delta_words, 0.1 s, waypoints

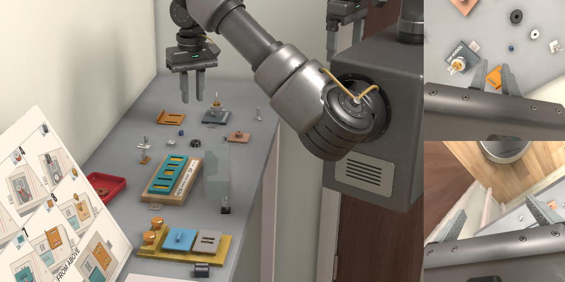R 302 511 1556, 0 100 0, -61 0 -79, 110. L -49 617 1539, 0 100 0, -92 0 -38, 25. Base. Camera 1562, 0 43 90, 100 1 0

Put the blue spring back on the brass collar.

R down 1 L left 26 down 12 near 32 tipaway 0 B500500500
